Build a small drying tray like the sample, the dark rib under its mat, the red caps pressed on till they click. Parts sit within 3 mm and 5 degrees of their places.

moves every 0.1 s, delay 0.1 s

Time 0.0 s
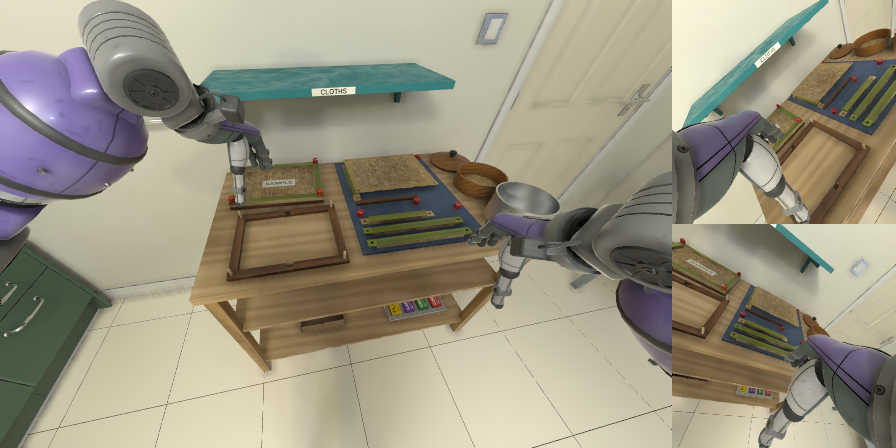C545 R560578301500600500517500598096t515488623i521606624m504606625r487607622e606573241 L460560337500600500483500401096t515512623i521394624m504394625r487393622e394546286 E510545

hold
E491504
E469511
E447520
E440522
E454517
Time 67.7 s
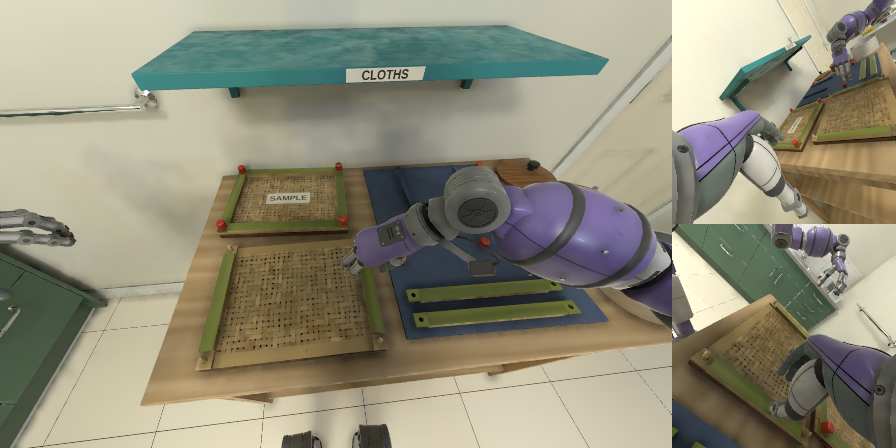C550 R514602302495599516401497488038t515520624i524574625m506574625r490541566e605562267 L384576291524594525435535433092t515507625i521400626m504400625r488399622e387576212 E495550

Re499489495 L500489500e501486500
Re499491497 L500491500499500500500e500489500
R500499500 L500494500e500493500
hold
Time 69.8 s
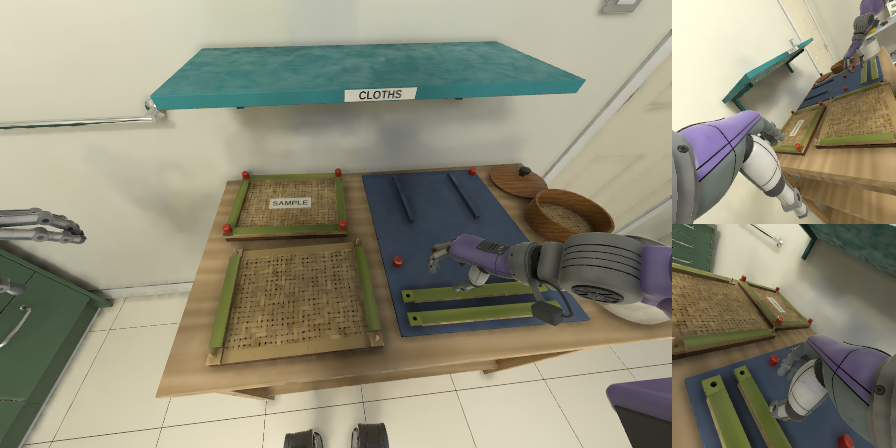C550 R560609302488599503451491586038t515520624i524573625m506574625r490541566e623522235 L384577293524594525435534433092t515507625i521400626m504400625r488399622e387576214 E495550

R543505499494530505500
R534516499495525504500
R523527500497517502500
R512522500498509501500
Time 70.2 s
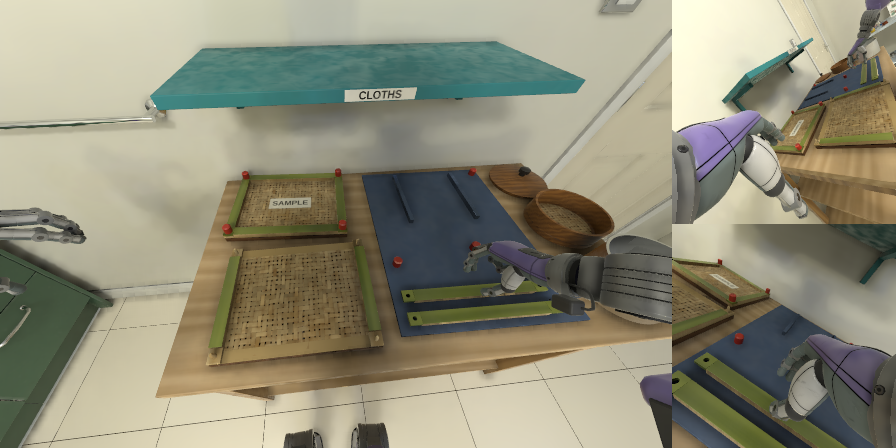C550 R576613302483598501487496599038t515520624i524573625m506574625r490541566e624522231 L384577293524594525435534433092t515507625i521400626m504400625r488399622e387576214 E495550

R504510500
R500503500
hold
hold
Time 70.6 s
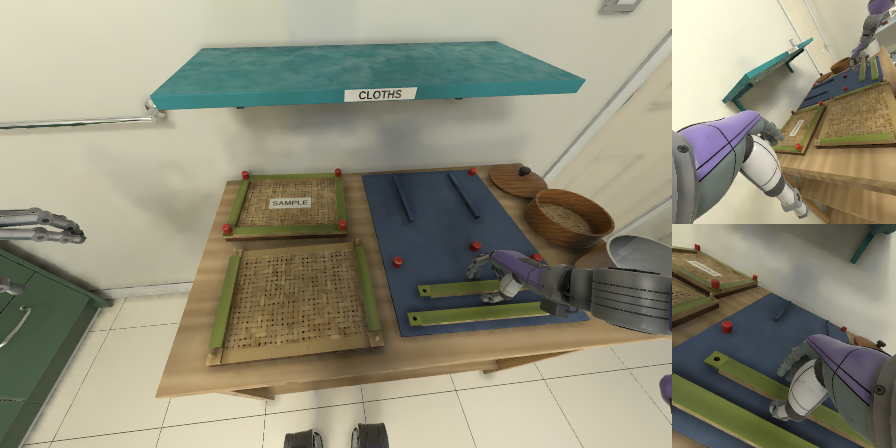C550 R578618302482598501492497600038t515520624i524573625m506574625r490541566e624523232 L384577293524594525435534433092t515507625i521400626m504400625r488399622e387576214 E495550

hold
R514500504t500499500i500502500m500501500
R526500508
R524500507
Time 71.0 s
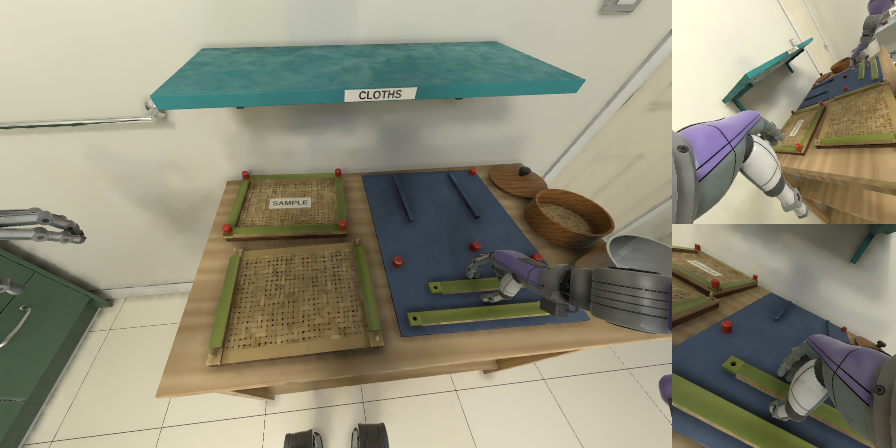C550 R582618303482598501492497600039t515520624i524574625m506574625r490541566e624522231 L384577293524594525435534433092t515507625i521400626m504400625r488399622e387576214 E495550

R511500503
hold
hold
hold
